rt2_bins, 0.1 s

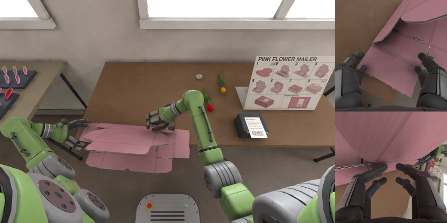R 464 78 833, -9 73 -67, -7 67 74, 17, tips 19 -15 145, 18 18 147, -18 18 146, -18 -18 147. L 435 413 788, 25 -65 -71, -94 -35 0, 120, tips 18 68 146, 18 -68 146, -18 -69 147, -18 68 147. Base. Head 0 55. Camera 100 -3 1468, 57 0 -82, 0 -100 0

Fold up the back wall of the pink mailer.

0 134 124 132 148 134 134 209 128 128 128 128 128 128 128 128 128 128 128 128 128 128 128 128 128 128 12 128 128 128 128 128 128 128 128 128 128 128 128 128 128 128 128 128
